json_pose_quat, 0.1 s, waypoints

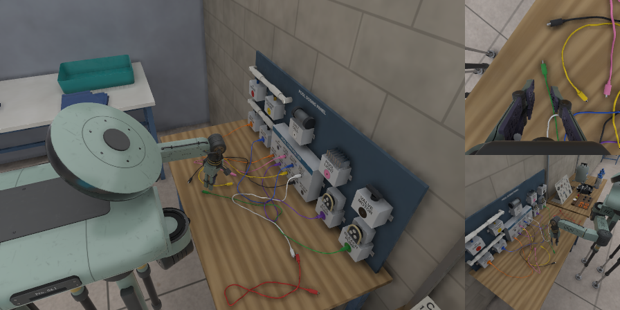R 473 384 94, -11 13 -99, 78 63 0, 30. Base. Camera 217 -579 1072, 27 72 -63, 94 -35 0
{"arm": {"position": [0.473, 0.384, 0.094], "rotation": [0.077, -0.430, -0.899, -0.036], "gripper": 0.030}, "base": [0.000, 0.000, 0.000]}

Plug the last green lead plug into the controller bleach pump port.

{"arm": {"position": [0.454, 0.420, 0.078], "rotation": [0.081, -0.381, -0.921, -0.034]}, "base": [0.001, -0.001, 0.000]}
